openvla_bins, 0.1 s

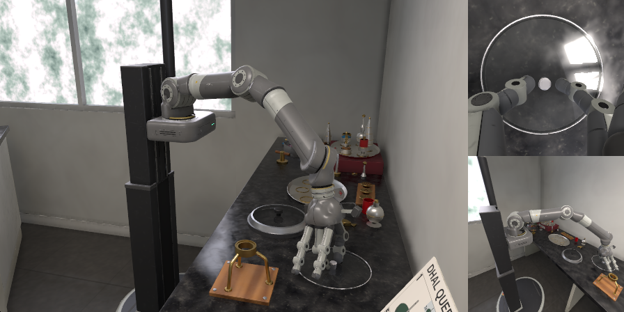R 269 282 1053, 15 99 6, -71 16 -68, 31, tips 0 -29 175, 30 120 161, 0 25 178, -30 123 158. Base. Camera 604, -1 -96 -29

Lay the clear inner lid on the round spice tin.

128 128 128 128 128 128 46 128 128 128 128 128 128 128 128 128 128 128 128 128 128 128
